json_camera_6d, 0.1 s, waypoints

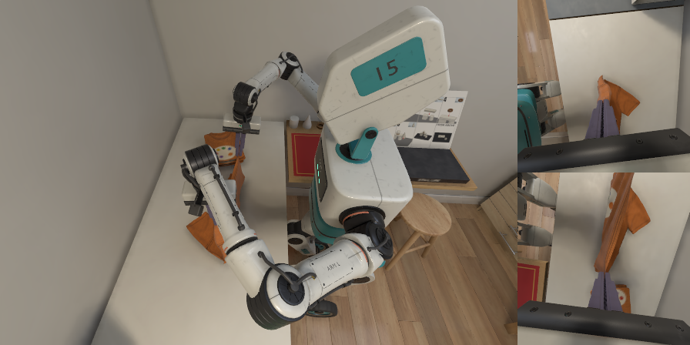R -79 -81 941, -14 64 75, -99 -8 -11, 2. L -121 142 708, 1 64 77, -100 2 0, 2. Base. Camera 1675, 1 -64 -77
{"right": {"position": [-0.079, -0.081, 0.941], "rotation": [0.010, 0.763, -0.647, -0.991, -0.081, -0.111], "gripper": 0.002}, "left": {"position": [-0.121, 0.142, 0.708], "rotation": [0.019, 0.765, -0.643, -1.000, 0.022, -0.003], "gripper": 0.002}, "base": [0.000, 0.000, 0.000]}

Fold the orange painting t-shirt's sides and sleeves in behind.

{"right": {"position": [-0.104, -0.105, 0.913], "rotation": [0.005, 0.765, -0.644, -0.980, -0.123, -0.154], "gripper": 0.001}, "left": {"position": [-0.124, 0.117, 0.674], "rotation": [0.029, 0.765, -0.643, -0.994, -0.048, -0.102], "gripper": 0.000}, "base": [0.000, 0.000, 0.000]}
